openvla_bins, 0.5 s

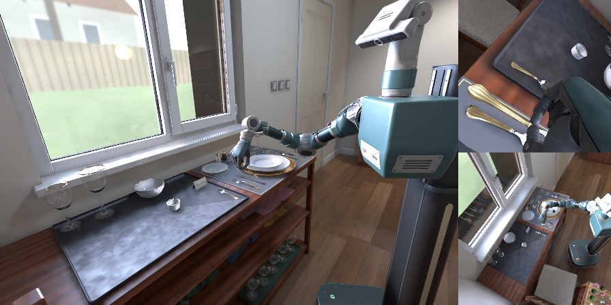R 71 80 1035, 14 91 39, -69 37 -62, 0, tips 18 36 107, 20 51 108, 6 45 63, -10 43 56, -22 42 51. Base. Camera 1245, -7 -95 -31

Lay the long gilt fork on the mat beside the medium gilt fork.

146 160 174 133 127 123 0 128 128 128 128 128 128 128 128 128 128 128 128 128 128 128 128 128 128
